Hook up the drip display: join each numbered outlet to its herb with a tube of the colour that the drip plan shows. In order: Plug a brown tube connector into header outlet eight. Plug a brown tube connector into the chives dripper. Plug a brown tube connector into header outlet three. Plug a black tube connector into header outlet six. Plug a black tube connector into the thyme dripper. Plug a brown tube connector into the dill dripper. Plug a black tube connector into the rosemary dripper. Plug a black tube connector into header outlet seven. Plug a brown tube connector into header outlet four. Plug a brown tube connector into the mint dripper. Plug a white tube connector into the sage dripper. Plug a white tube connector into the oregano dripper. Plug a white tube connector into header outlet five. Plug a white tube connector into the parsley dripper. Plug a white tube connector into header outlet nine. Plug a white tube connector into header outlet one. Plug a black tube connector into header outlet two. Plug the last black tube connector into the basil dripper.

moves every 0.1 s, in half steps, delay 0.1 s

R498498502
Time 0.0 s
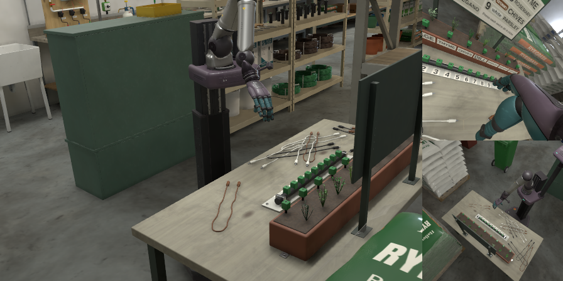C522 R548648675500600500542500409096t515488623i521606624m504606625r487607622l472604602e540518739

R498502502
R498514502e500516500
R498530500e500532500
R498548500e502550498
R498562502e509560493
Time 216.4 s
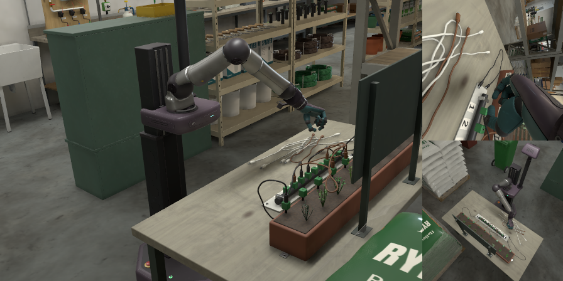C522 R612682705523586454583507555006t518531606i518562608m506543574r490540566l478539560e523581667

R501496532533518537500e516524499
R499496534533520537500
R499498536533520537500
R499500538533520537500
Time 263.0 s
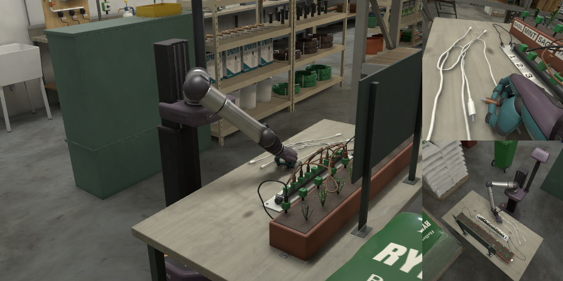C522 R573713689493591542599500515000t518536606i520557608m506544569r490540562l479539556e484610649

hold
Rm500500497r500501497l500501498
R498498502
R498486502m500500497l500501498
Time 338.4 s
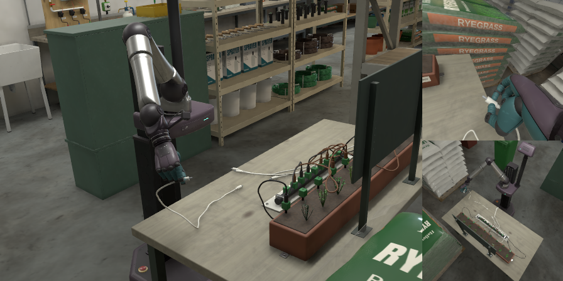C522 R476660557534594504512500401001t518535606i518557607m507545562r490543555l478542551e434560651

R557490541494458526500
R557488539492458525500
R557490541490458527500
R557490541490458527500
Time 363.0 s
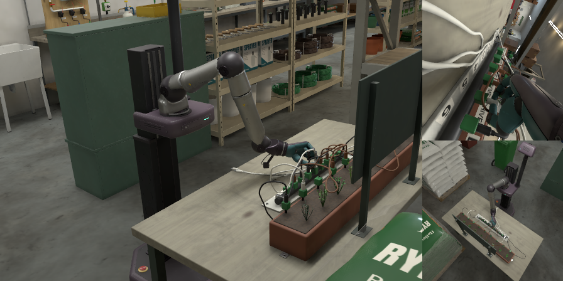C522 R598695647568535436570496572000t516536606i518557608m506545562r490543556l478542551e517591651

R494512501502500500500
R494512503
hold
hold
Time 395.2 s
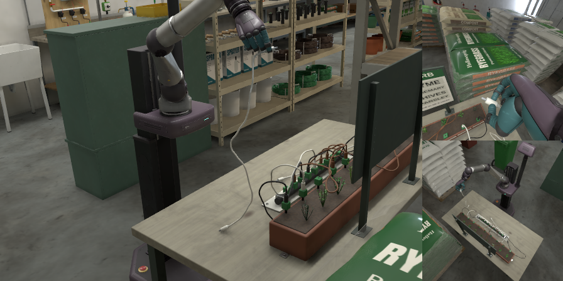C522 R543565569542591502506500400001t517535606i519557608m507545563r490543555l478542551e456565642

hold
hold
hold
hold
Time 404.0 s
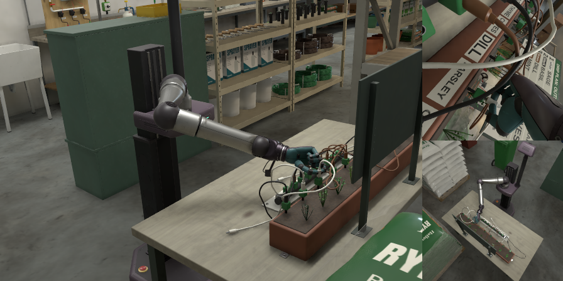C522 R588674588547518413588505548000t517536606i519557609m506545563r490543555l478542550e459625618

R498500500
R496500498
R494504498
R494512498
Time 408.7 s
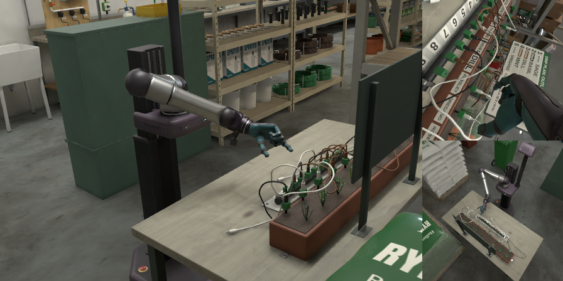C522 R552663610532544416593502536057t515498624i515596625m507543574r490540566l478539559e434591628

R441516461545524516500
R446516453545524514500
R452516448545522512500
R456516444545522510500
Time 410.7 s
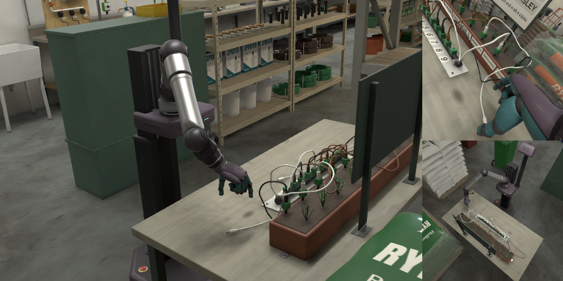C522 R514681571503599516597501476057t516497624i515596626m507543574r490540566l478539559e467576634

R451562458537520487500
R451576462531516489500
R456580470521512492500
R464572479
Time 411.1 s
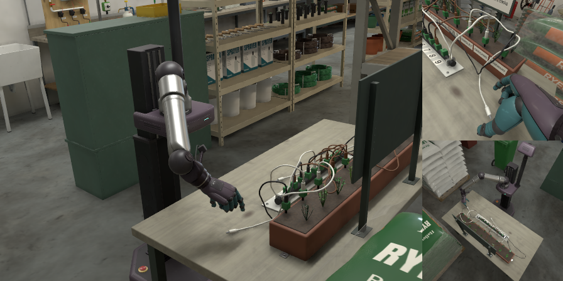C522 R507690564513592536594500465057t516497624i515596626m507543574r490540566l478539559e462593624

R477548490
hold
hold
hold
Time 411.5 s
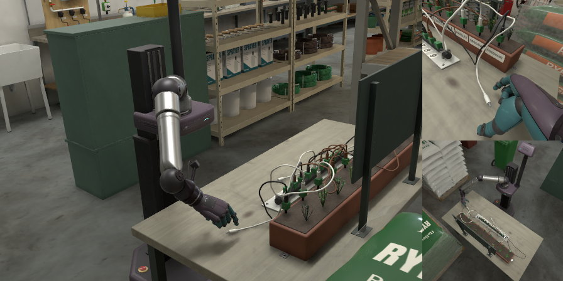C522 R502699561516590540593500463057t516497624i515596626m507543574r490540566l478539559e459604621

hold
R500510502
R500522504
R500532504
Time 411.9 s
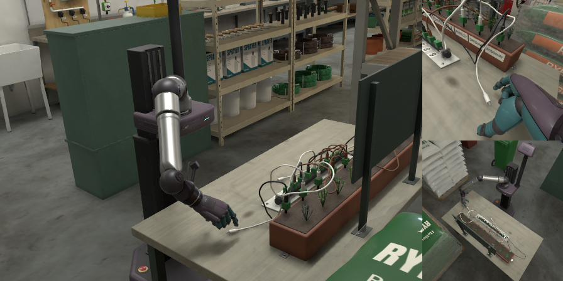C522 R502700561516590540593500463057t516497624i515596626m507543574r490540566l478539559e459605621

R500534504498500500500
R500532504
R500528506
R502522504
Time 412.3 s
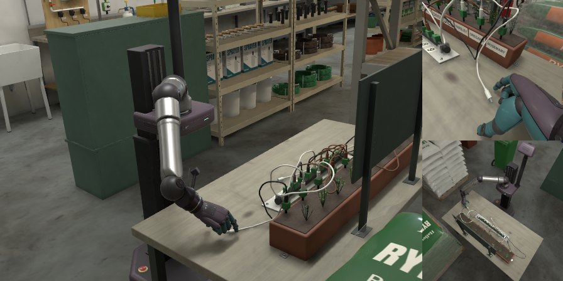C522 R502706562516591539593500463057t516497624i515596626m507543574r490540566l478539559e459608620

R500518504
R497512510
R493504517
R488500529
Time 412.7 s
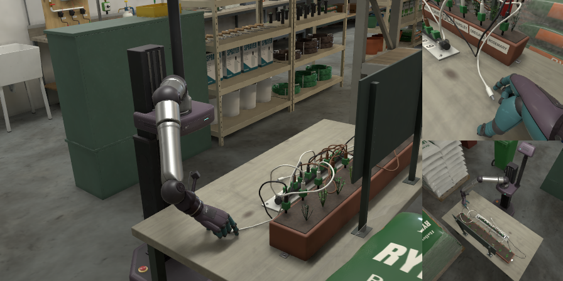C522 R502709562516591539593500463057t516497624i515596626m507543574r490540566l478539559e459611619

R485498541e493464507
R481498559e489450511
R480498575e485440515
R484498597e480430520
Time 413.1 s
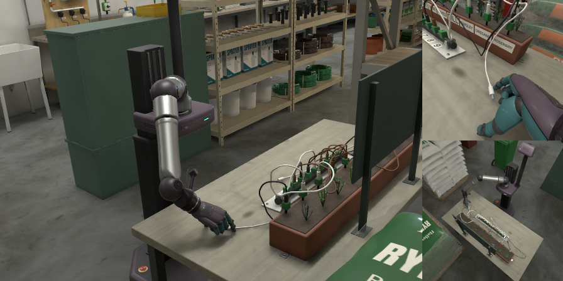C522 R500709569516591539593500463057t516497624i515596626m507543574r490540566l478539559e458605620

R493498614
R507498615
R517496606
R523498588
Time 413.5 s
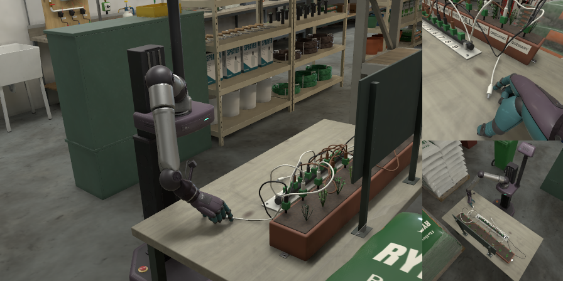C522 R499709586516591539593500462057t516497624i515596626m507543574r490540566l478539559e454594624

R526498572
R525498556
R524498544
R521498534
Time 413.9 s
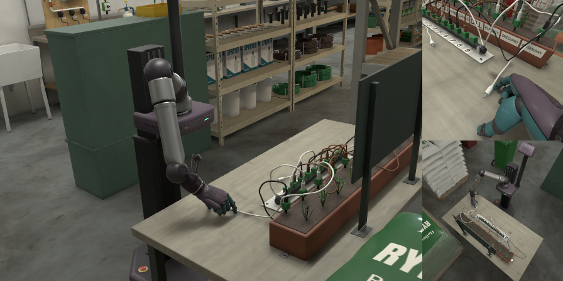C522 R504709598516591539593500462057t516497624i515596626m507543574r490540566l478539559e454588627

R518496528
R512486519
R507474511
R502460504
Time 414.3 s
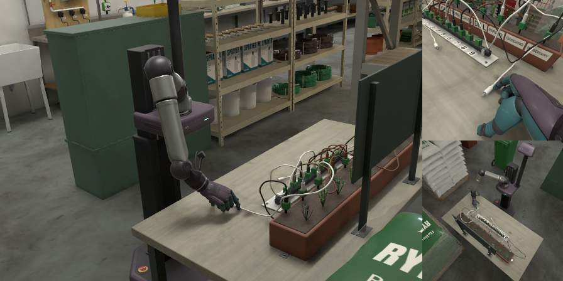C522 R506708601516591539593500463057t516497624i515596626m507543574r490540566l478539559e454586627

R500448502t500506500i500495500
R500442502t500510496i500489491e510456525
R500444502t500512489i500489490e512458525
R500460504t500513483i501488483
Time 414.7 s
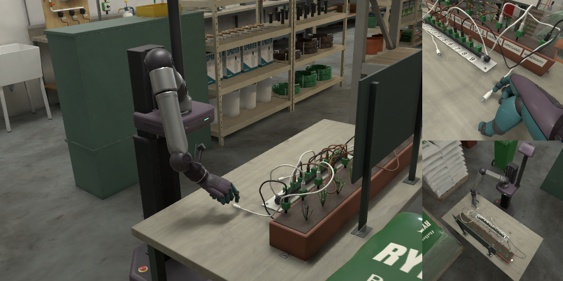C522 R506700601516591539593500462044t516505623i515586622m507543574r490540566l478539559e454580630

Rt500510486i501490489
Rt501512492i501490493
Rt501510497i501490498
Rt501512499i501488500
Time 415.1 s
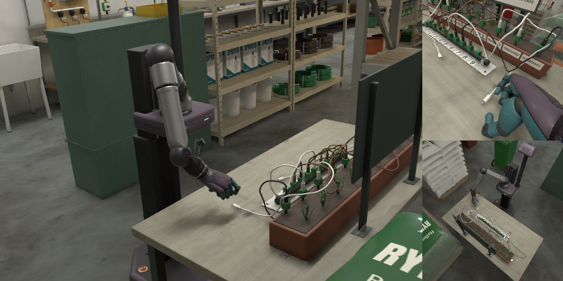C522 R506697601516591539593500463023t516520607i516573608m507543574r490540566l478539559e455577633

Ri501495500
Ri501495500
Rt500503500
Rt500496499i501495498r500500499
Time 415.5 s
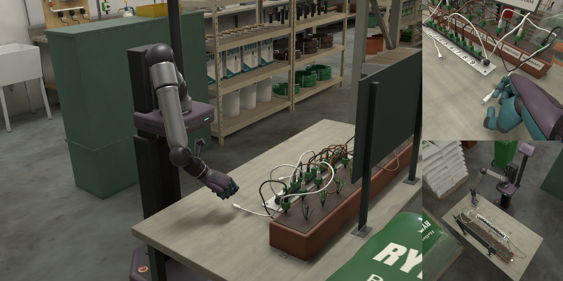C522 R506697601516591539593500463009t517530607i518565608m507543574r490540566l478539559e455577633

Rt500497500i500499500r500500499
Rt500500499i500498499
Rt500501500i499501501r500500501 B500499500
R500498502t500502500i500498500r500500501 B500491500
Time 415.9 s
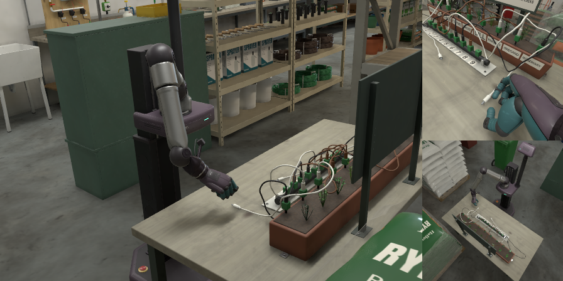C522 R506697601516591539593500463009t517529606i518562607m507543574r490540565l478539559e455577633

Rt501506498i501494498m500500498r500500498l501500498 B500480500
Rt500501500i500499500m500501500r500500499l501500500 B500467500
Rt500501501i499502501r500500501 B499456500
Rr500500501 B499446500
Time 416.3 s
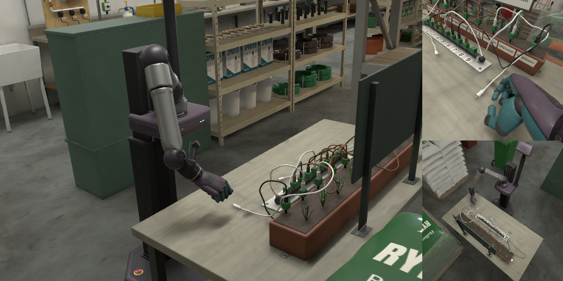C522 R500696594516591539593500463004t517532605i518559607m507543573r490540565l479539559e451577627

Rl500500501 B499440500
Ri500501500 B500435500
B500433500
B499434500
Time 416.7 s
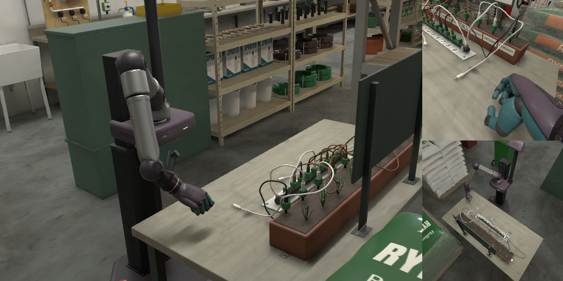C522 R482696575516591539593500463007t517531607i518562608m507544574r490540566l479539560e434577609

B499437500
B499442500
B500449499
B500458499
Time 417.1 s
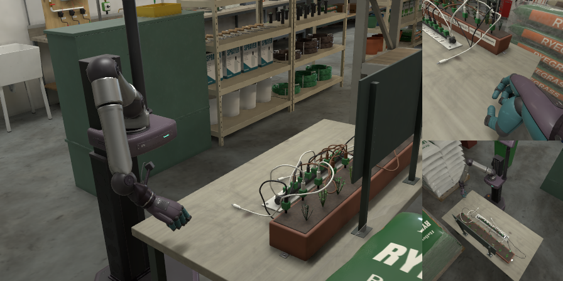C522 R465697555516591539593500463007t517531607i518562608m507544574r490540566l479539560e416577589

B500468500
B499480501
hold
hold
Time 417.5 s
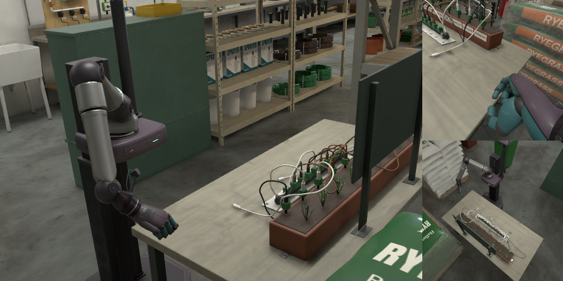C522 R457697546516591539593500463007t517531607i518562608m507544574r490540566l479539560e407576578

hold
hold
hold
hold
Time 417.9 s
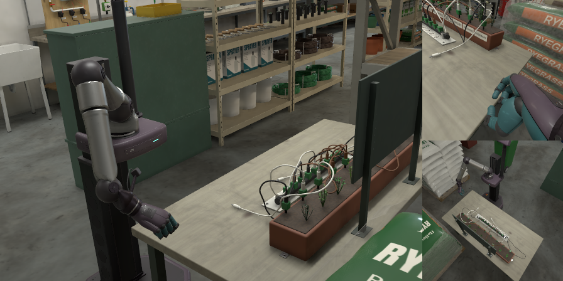C522 R457697547516591539593500463007t517531607i518562608m507544574r490540566l479539560e407577578

hold
R502496504
R517484515500496500500
R536468529500492500500
R556450545500480500500
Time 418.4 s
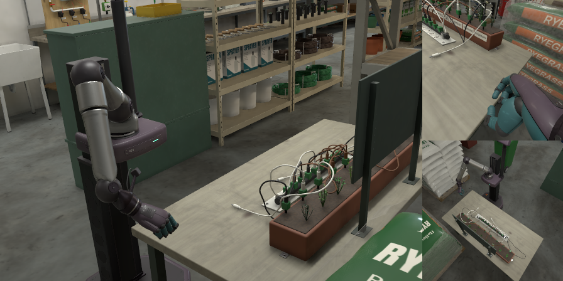C522 R458696547516591539593500463007t517531607i518562608m507544574r490540566l479539560e407576578

R570442556500468500500
R577444561500456500500
R579452563500452500500
R581464563500450500500
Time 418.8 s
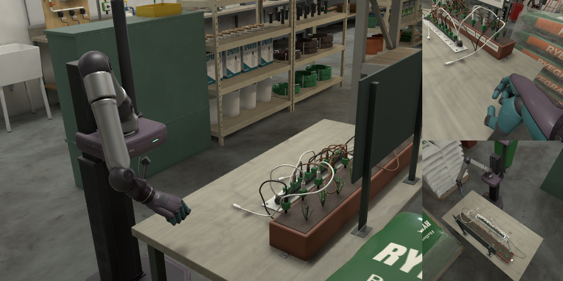C522 R468688555510591541597500477007t517531607i518562608m507544574r490540566l479539560e413571582

R583476565500450500500
R585486565500450500500
R585492565500452500500
R585496567500452500500e574520506
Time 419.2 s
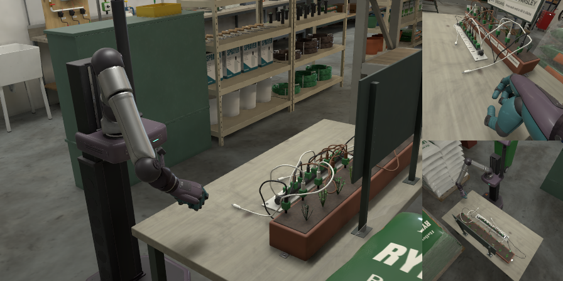C522 R483683566496591542600500509007t517531607i518562608m507544574r490540566l479539560e425571584

R585498567500452500500e576522508
R585498567500450500500e578526508
R585498567500450500500e577530510
R585500567500450500500e579536513
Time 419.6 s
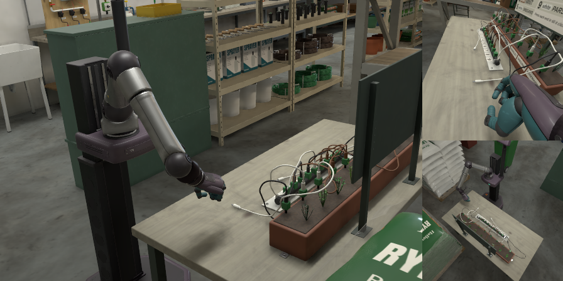C522 R495683575486591540595500532007t517531607i518562608m507544574r490540566l479539560e434573585

R585504567500452500500e581540515
R581518565500452500500
R575536562502454500500
R564560553502460500500
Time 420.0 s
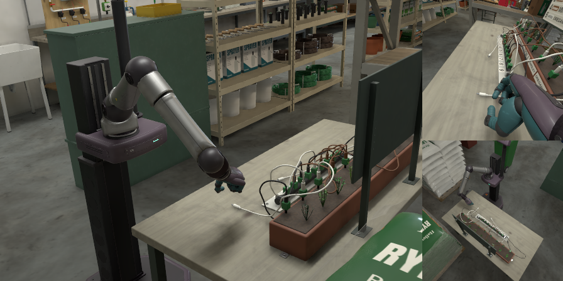C522 R508684585475591534582501557007t517531607i518562608m507544574r490540566l479539560e447579587

R553576542500470500500
R538580531500482498500
R526570524
R515548515
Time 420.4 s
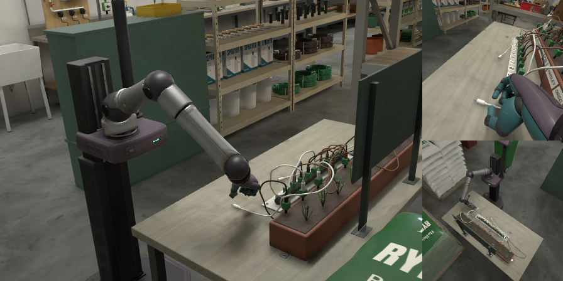C522 R518695593469590530570500572007t517531607i518562608m507544574r490540566l479539560e459592588

hold
hold
hold
hold
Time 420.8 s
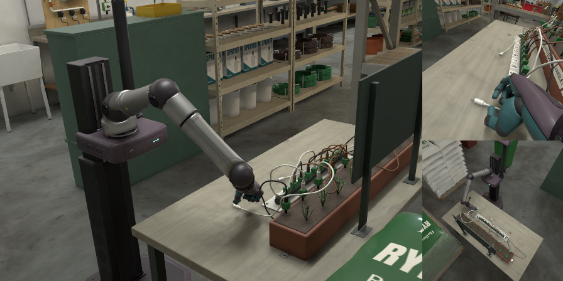C522 R520701594469591529569500573007t517531607i518562608m507544574r490540566l479539560e461597587

hold
hold
hold
R498498498
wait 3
R489512515
R481526531
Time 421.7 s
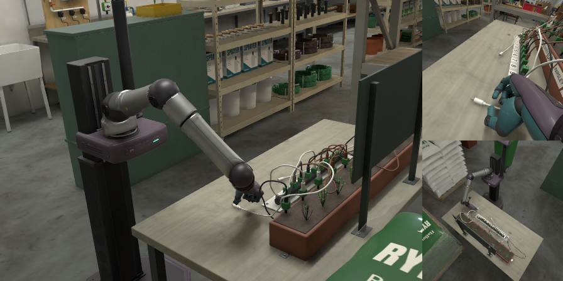C522 R520701594469591529569500573007t517531607i518562608m507544574r490540566l479539560e461597587

R477536540
R477538540500500502500
R481536531
R486534521
